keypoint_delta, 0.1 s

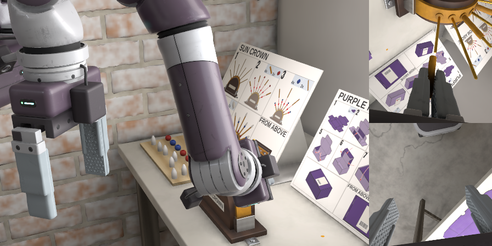R -138 243 501, 0 100 0, 38 0 92, 94. L 114 381 778, 38 46 80, -20 -81 56, 10. Base. Camera 1317, -2 34 94, 100 5 0

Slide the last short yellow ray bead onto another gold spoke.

R500500501 L504501504503504497501496502 B500500500
